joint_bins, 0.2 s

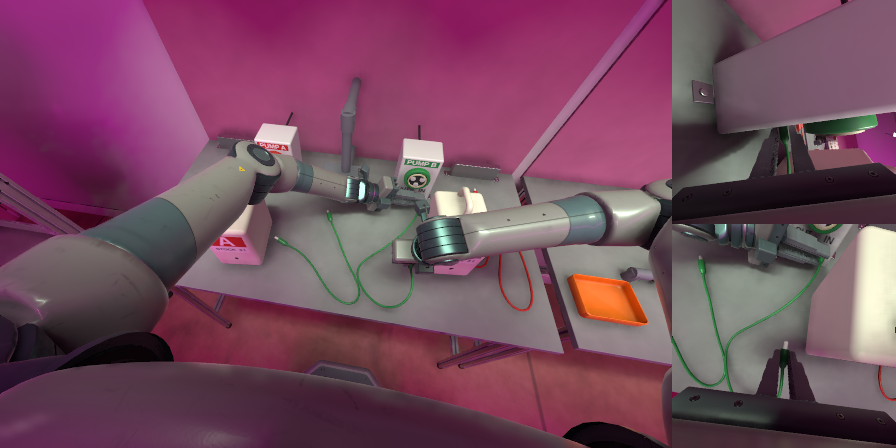R joints 75 34 -108 133 44 -86 100, 465 -131 101, 32 -2 -95, 10 -99 5, 14. L joints 69 5 -125 51 48 29 120, 728 -165 52, 28 -90 -33, 0 -34 94, 20. Torso joints 853. Base. Camera 129 11 726, 56 10 -82, 17 -99 0

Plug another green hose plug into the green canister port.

128 128 128 128 128 128 128 1 128 128 128 127 128 129 129 100 128 128 128 128
